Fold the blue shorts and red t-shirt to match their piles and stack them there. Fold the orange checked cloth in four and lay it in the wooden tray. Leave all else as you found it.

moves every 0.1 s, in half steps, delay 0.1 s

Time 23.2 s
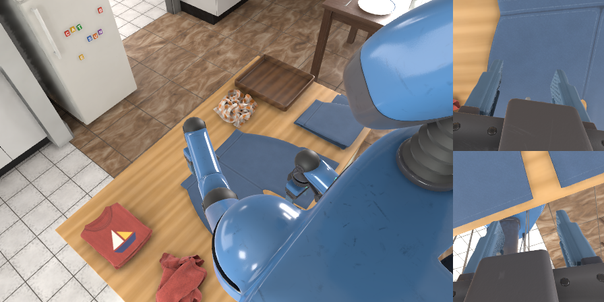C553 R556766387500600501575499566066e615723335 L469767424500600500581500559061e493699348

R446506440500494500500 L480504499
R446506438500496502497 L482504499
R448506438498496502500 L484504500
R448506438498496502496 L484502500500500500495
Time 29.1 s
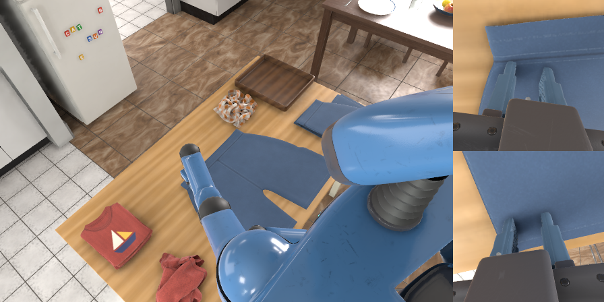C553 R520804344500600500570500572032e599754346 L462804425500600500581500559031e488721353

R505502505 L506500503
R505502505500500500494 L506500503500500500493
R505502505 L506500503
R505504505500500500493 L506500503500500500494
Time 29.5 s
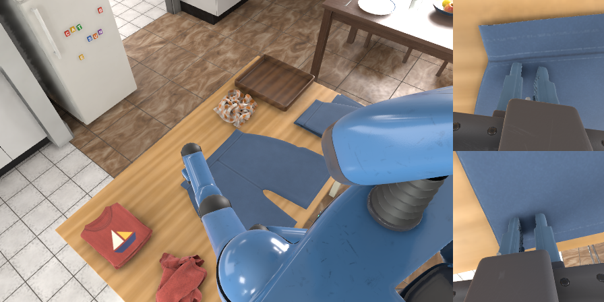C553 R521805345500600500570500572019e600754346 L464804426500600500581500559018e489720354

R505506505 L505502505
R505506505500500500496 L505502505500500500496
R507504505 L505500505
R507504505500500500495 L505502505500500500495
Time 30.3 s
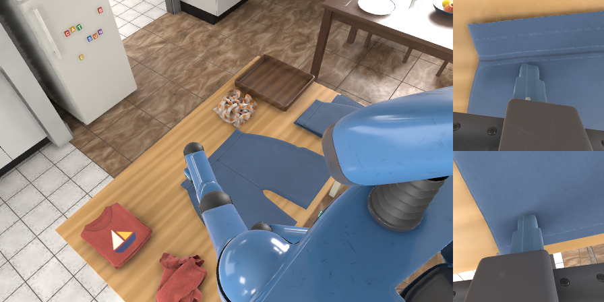C553 R523805347499600500570501572000e602754346 L466805427500600500581500559000e489718356

hold
L500502502
L500504502
hold
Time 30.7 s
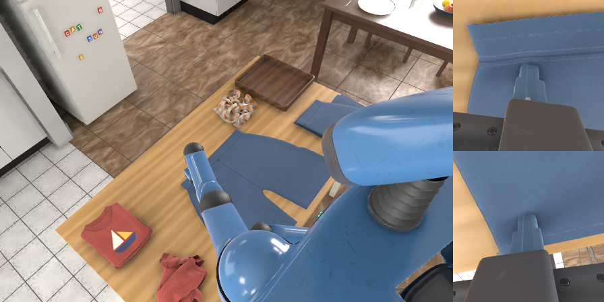C553 R523805347499600500570501572000e602754346 L465805428500600500581500559000e489717357

R502504502
L500504500
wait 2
R502506500 L500506500
hold
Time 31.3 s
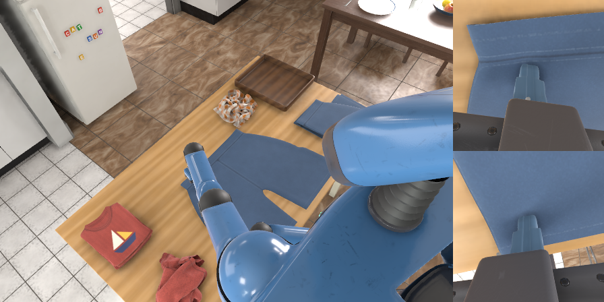C553 R523805347499600500570501572000e602754346 L465805428500600500581500559000e489716357

hold
R504506503500500498500
L500504498
hold
R502504500
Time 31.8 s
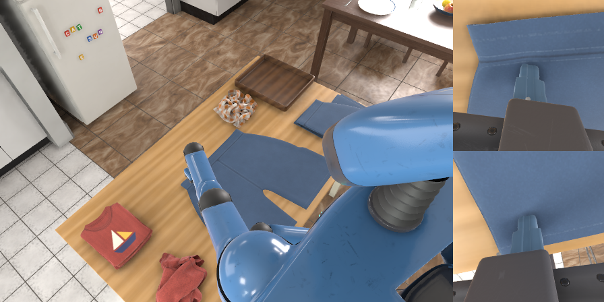C553 R523805347500600500570500572000e602754346 L465805428500600500581500559000e489716357

L500506500
R502506502
hold
L500504498
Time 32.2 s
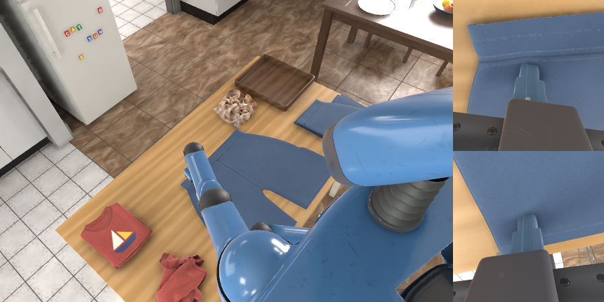C553 R523805347500600500570500572000e602754346 L465805428500600500581500559000e489716358

hold
hold
hold
L500506498
hold
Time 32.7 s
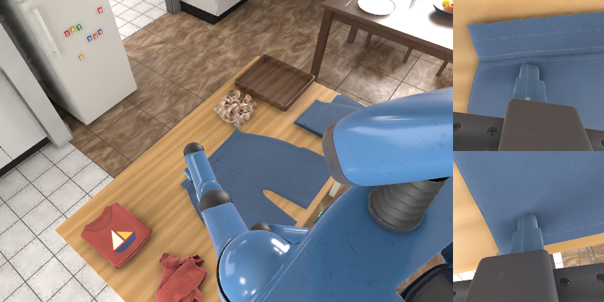C553 R523805347500600500570500572000e602754346 L465805428500600500581500559000e489717357

hold
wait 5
L500504498
hold
L500506500
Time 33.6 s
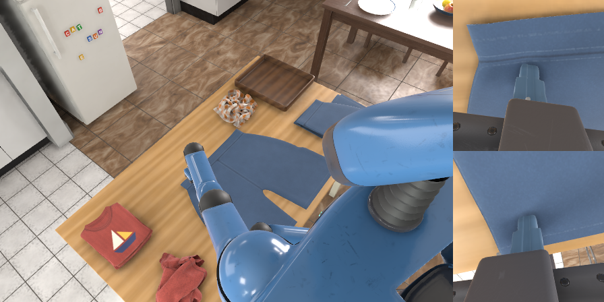C553 R523805347500600500570500572000e602754346 L465805428500600500581500559000e489717357

hold
hold
hold
L500504498
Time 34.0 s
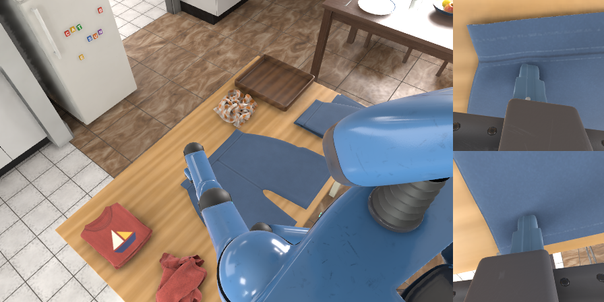C553 R523805347500600500570500572000e602754346 L465805428500600500581500559000e489716358

hold
hold
L500506498
hold
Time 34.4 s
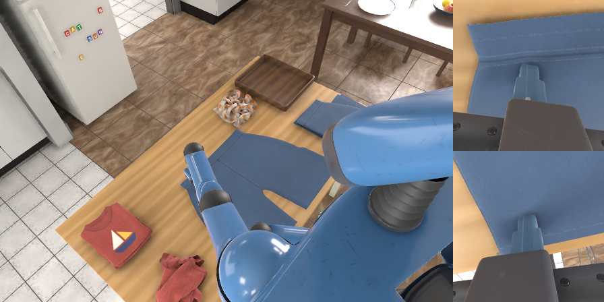C553 R523805347500600500570500572000e602754346 L465805428500600500581500559000e489717357

hold
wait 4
L500504498
hold
L500506500
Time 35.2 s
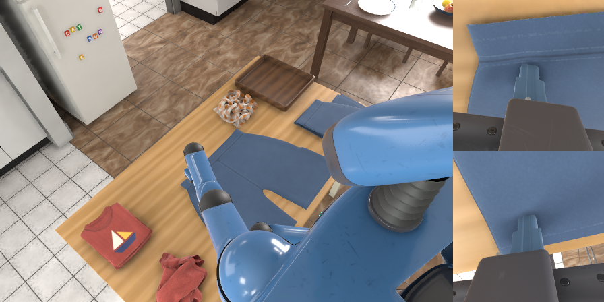C553 R523805347500600500570500572000e602754346 L465805428500600500581500559000e489717357

hold
hold
hold
hold
R502500500 L500500498
